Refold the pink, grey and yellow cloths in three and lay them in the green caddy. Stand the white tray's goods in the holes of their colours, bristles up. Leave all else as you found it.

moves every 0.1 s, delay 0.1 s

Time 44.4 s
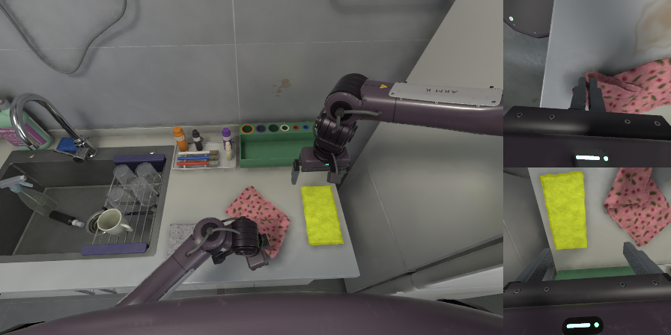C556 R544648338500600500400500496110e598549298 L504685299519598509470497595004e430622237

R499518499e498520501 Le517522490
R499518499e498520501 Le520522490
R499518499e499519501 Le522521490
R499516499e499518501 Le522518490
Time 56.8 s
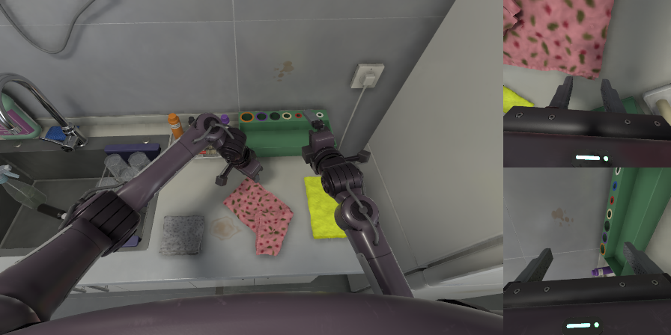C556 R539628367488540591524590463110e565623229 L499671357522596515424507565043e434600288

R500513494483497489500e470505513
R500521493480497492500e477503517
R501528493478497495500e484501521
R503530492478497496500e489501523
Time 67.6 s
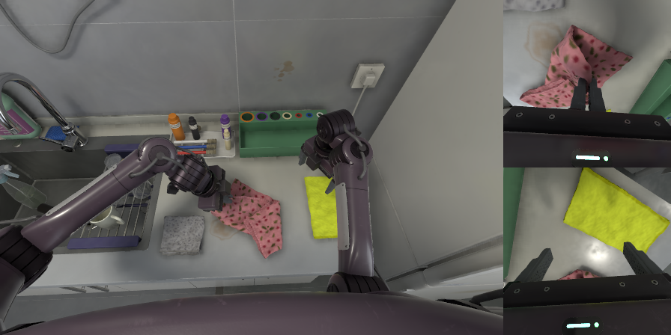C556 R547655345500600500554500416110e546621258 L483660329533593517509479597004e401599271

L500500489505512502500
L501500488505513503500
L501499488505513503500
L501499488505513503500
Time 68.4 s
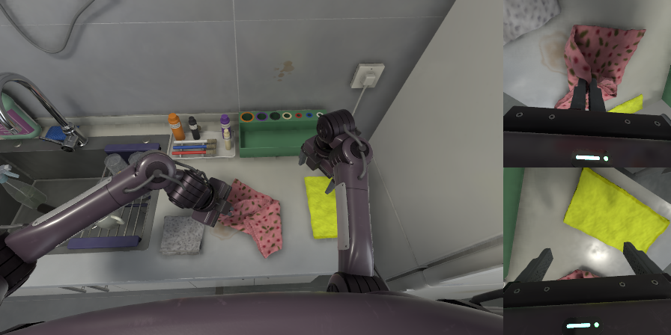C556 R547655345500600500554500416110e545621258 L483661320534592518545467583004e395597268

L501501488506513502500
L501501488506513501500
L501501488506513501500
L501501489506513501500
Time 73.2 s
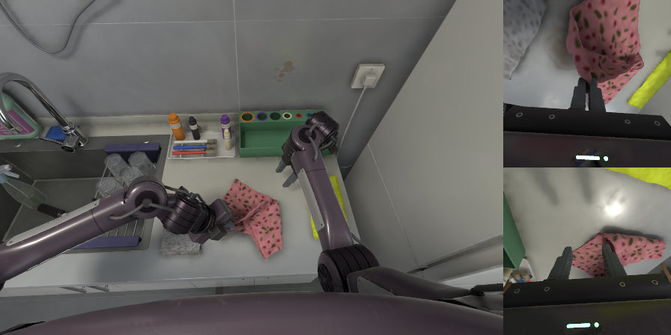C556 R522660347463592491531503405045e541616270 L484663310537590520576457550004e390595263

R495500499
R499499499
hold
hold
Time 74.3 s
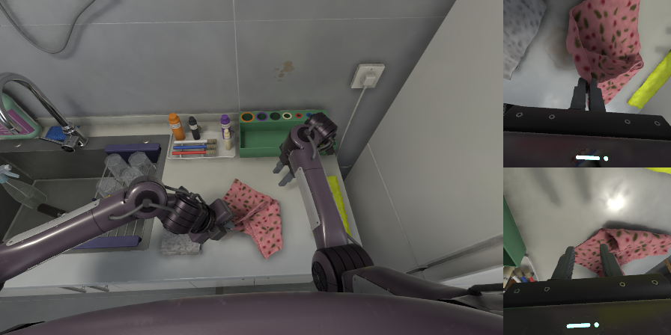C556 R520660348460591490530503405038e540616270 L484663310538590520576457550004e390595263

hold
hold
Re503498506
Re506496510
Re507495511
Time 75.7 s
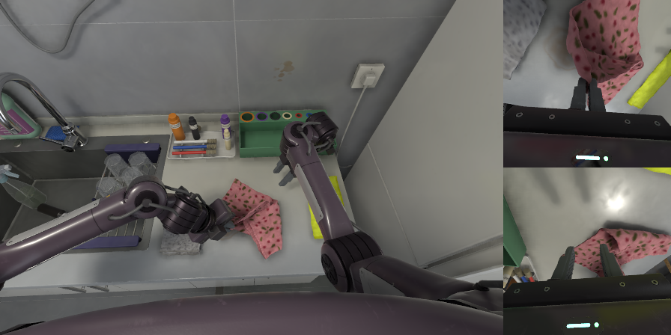C556 R520660348461591490530503405038e545614274 L484663310538590520576457550004e390595263

R506500501500499496500
R509500502500499495500e500499502
R511500503500499493500
R512500505501499491500e502499501
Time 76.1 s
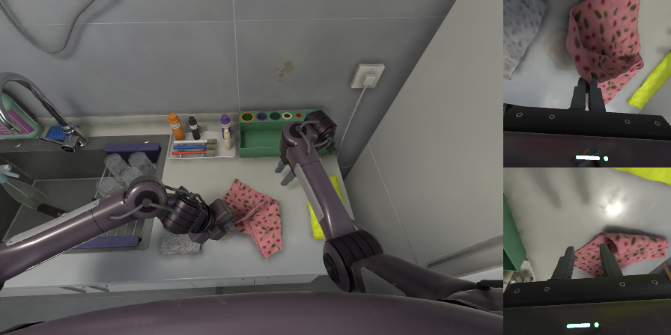C556 R523661349467594490531500405038e546614275 L484663310538590520576457550004e390595262

R514500507502498489500e503500500
R515499508503498488500e505500501
R515499511504498487500e506500501
R515498514505498487500e506500501
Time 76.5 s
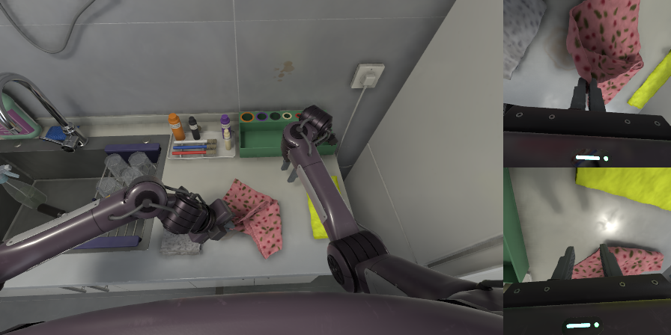C556 R529661352484598492534497406038e549615274 L484663310538590520576457550004e390595262

R513497515507498487500e507500501
R510496517509498487500e509500501
R507496519510497487500e509500501
R503495519511496488500e510500501
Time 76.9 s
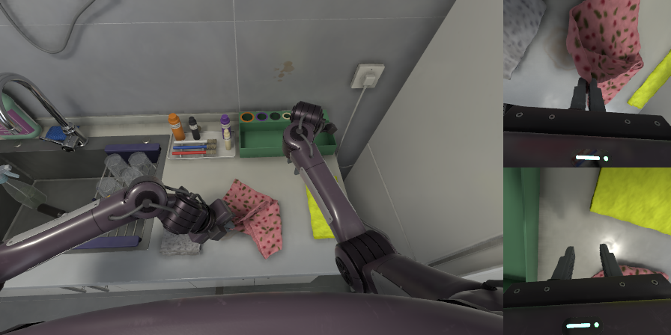C556 R534660361508600504537501407038e553615274 L484663310538590520576457550004e390595262

R498495518513496490500e510500500
R492496517514495493500e511500500
R486497514513494495500e511500499
R482499509512493497500e511499500
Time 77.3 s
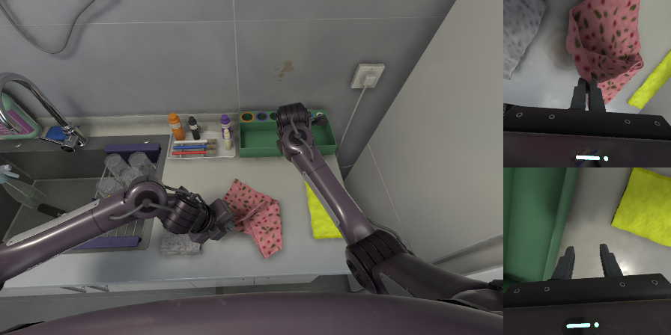C556 R532658369519596522544512411038e559615274 L484663310538590520576457550004e390595262

R475497509514495502500e511498500
R466492511517499509500e511498502
R466487511517501512500e513496504
R472487508514501513500e515494506
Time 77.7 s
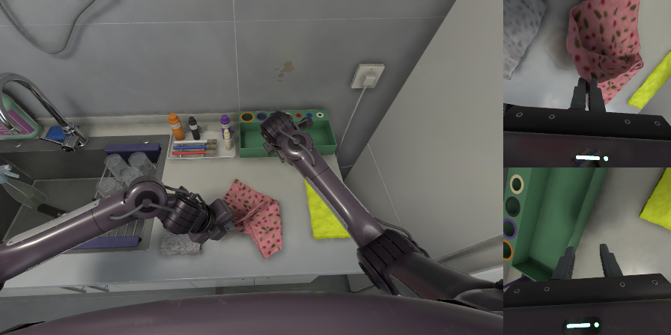C556 R519656374512589544547534418038e564614275 L484663310537590520576458550004e390595263

R477489504511500514500e517493507
R479494497507499515500e518492506
R481497491503499515500e517492506
R484500485499499514500e516491506
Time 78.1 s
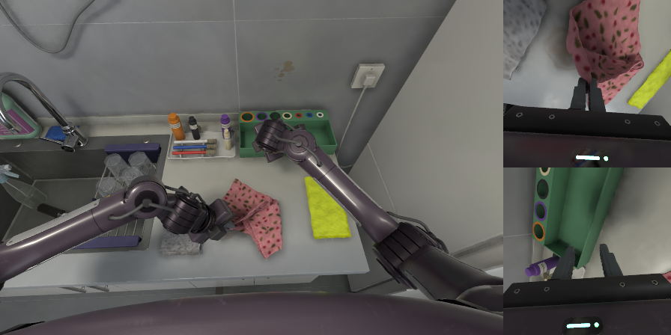C556 R507653373492582557536556425038e573610277 L484663310538590520576457550004e390595262

R488504481496500513500e515491505
R491505478494500512500e514491505
R494508475492500511500e513492504
R497508473490501509500e512492504
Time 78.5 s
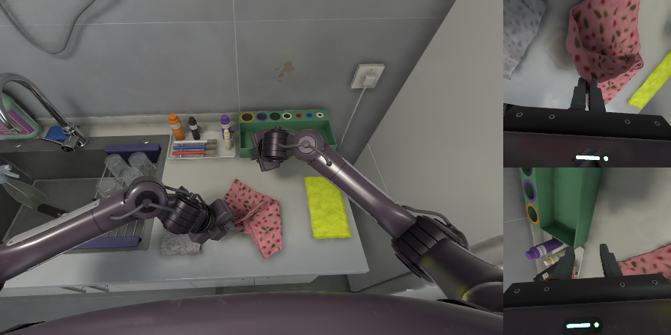C556 R503655365478583551527556422038e580607278 L484663310538590520576457550004e390595262

R500509473489502507500e510492505
R503509474489502506500e509493504
R505508475489502504500e509494503
R506507477490503503500e507494503
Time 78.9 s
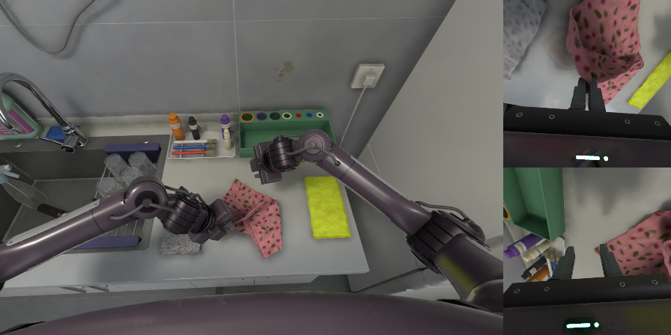C556 R503660352470588537519543412038e585604279 L484663310538590520576457550004e390595263

R506506481492503502500e506495502
R505505483493502502500e504496502
R505503487494501501500e502496502
R504502491496501500500e500497503
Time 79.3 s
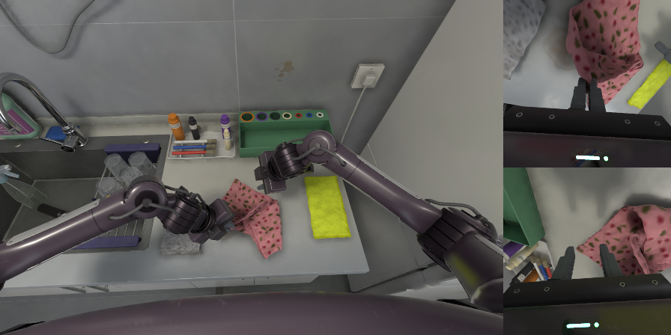C556 R506663345469591528515533407038e587602280 L484663310537590520576457550004e390595263

R502501495498501500500
hold
L500499499
hold
hold
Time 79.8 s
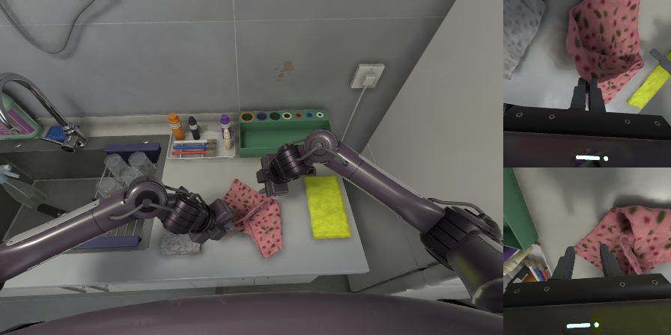C556 R506663344469591526514532406038e588601280 L484663310538590520576457550004e390595263

R495501501498499500500
R489502503495498501500
R484503505492498501500
R481505507490497501500
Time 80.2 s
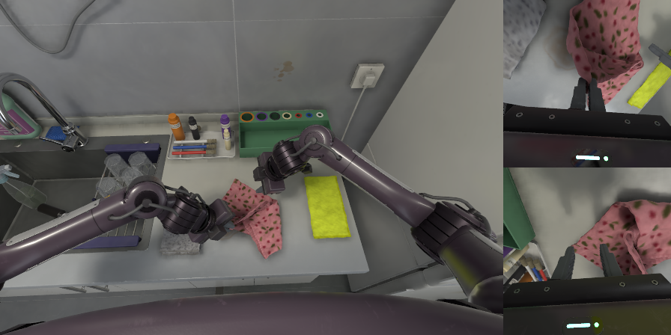C556 R502664346468593519516525404038e581601284 L484663310537590520576458550004e390595263

R477506508489496502500
R475506508489496502500
R477505507489497501500
R480504506490497501500
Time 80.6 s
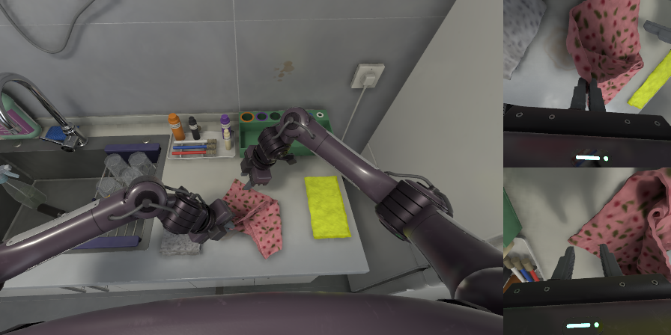C556 R491667350465594501521508403038e565597294 L484663310537590520576458550004e390595262

R484503504492497501500
R489502503495498501500
R495500501
R500499499499500500500
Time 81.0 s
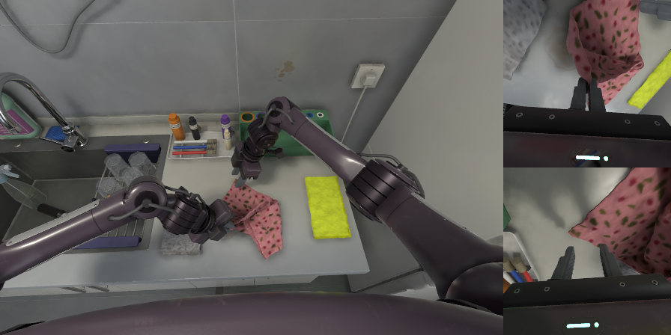C556 R486668351463593491524500403038e555592299 L484663310538590520576457550004e390595262

hold
hold
R501501499
R501504499
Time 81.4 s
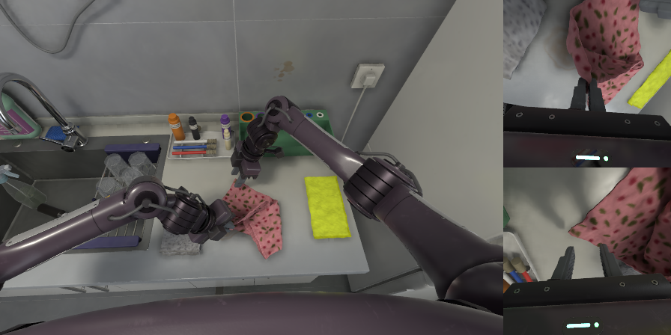C556 R486669351464593491524500403038e554592299 L484663310538590520576457550004e390595262

R501507499
R501508499501500500500
R501510498
R502511498
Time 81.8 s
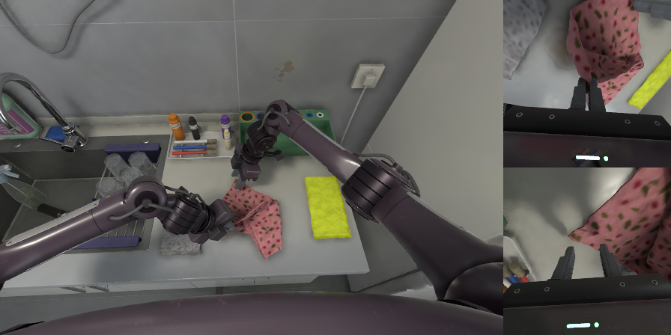C556 R486673351464593491524500403038e554593299 L484663310538590520576457550004e390595262

R502510499
R501508499
R500507498
R500505498
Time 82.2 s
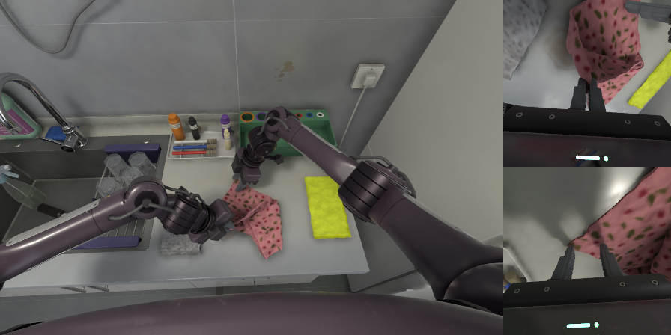C556 R486678351464593491524500403038e552593298 L484663310538590520576457550004e390595262

hold
hold
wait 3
R501500499
R501501499
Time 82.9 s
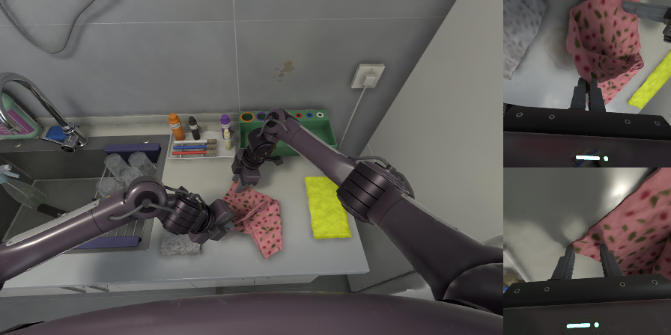C556 R486678351464593491524500403038e551593298 L484663310538590520576457550004e390595262

R500501498500500500490
R500502498500500500490
R500502498500500500490
hold
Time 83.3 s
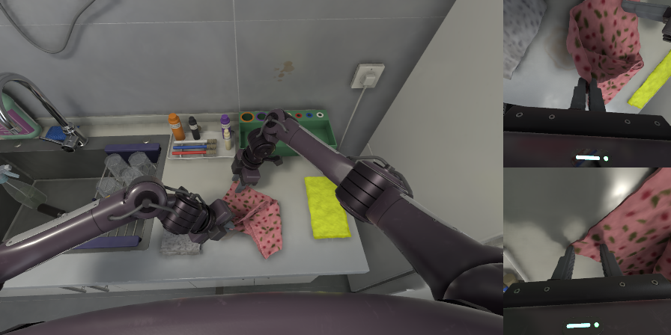C556 R486678352464593491524500403028e551593299 L484663310537590520576457550004e390595263

R501502498500500500504
hold
R501502498500501500497
hold
hold
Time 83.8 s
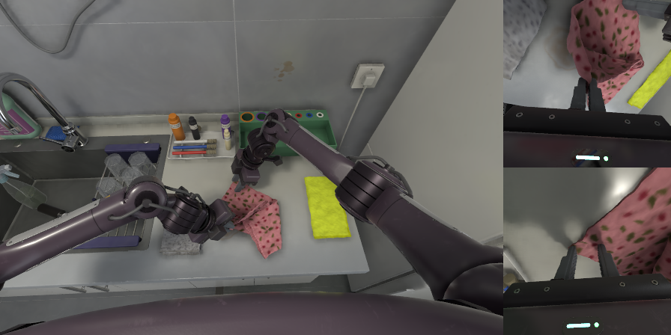C556 R486678352463593492523500403026e551593299 L484663310538590520576457550004e390595263

hold
hold
hold
R501502497500500500490
R501503497500500500490
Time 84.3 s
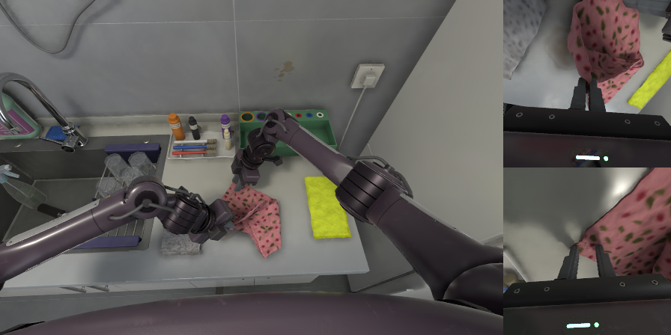C556 R486678352463593492523500403016e551593298 L484663310538590520576457550004e390595263

R501503498500500500504
R502502498
R502502498500500499495
hold
hold
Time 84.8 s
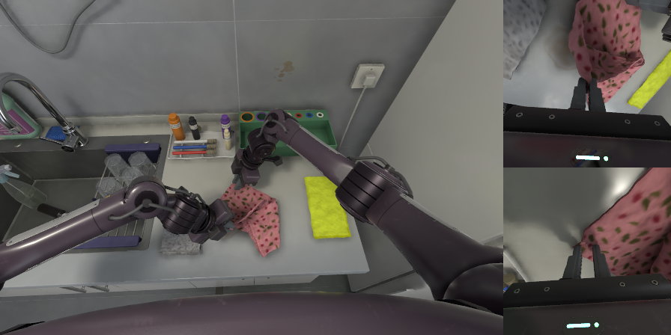C556 R486678352464593492524500403020e551593299 L484663310538590520576457550004e390595263

R501503497500500500490
hold
R502502497500500500503
R502502498500500500495
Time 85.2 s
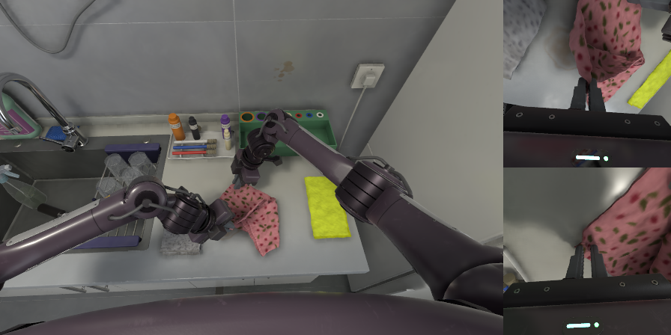C556 R486678352464593492524501403010e551593298 L484663310538590520576457550004e390595263

R501502498500500500495
R501503498500500500495
R502503497500500500493
R502502497
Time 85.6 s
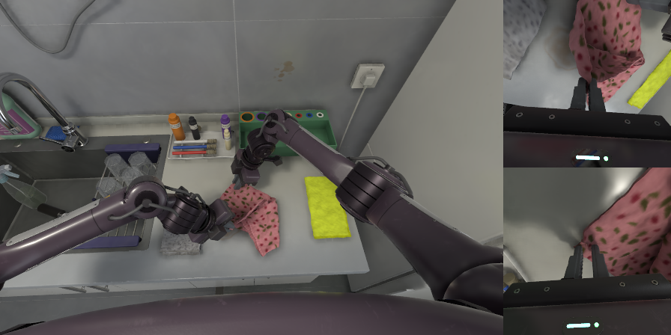C556 R485678352463593492524501403003e551593298 L484663310538590520576457550004e390595263

R502503498500500499495
hold
R502502498
hold
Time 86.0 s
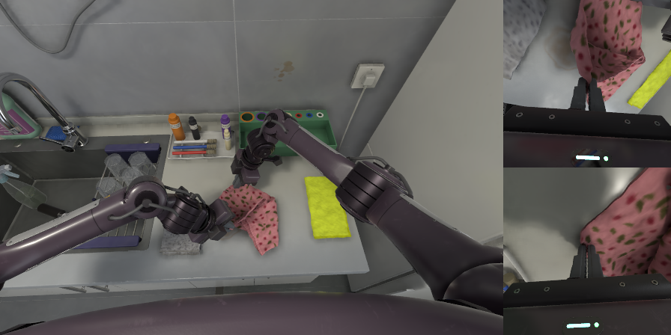C556 R486678352464593492524501403000e551593299 L484663310538590520576457550004e390595263

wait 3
R502500498500500500510
R502498498500500500517
R501495498
R501492498500500500529
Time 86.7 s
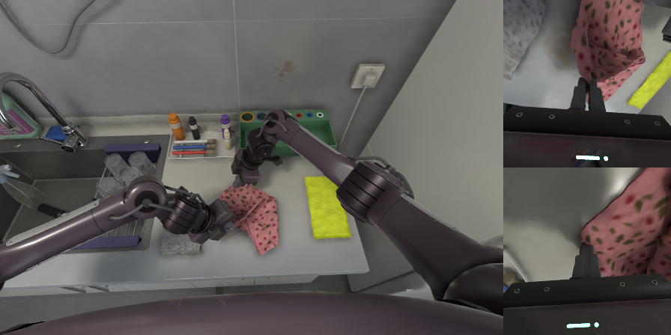C556 R486677351464593492524501403006e552593298 L484663310538590520576457550004e390595262

R502490497
R502489497500500500518
R503489497
R504491497500500500505
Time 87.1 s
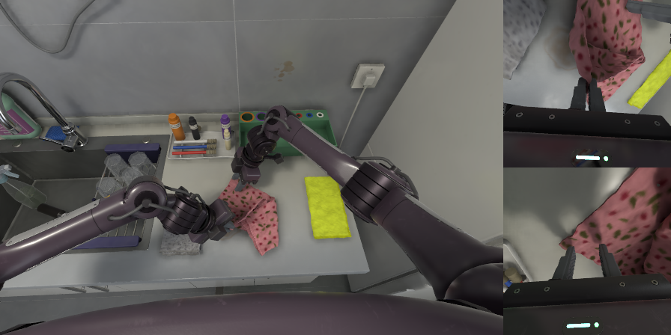C556 R486673351464593492524501403039e554593298 L484663310538590520576457550004e390595262

R503493497
R502494497
hold
R501499498
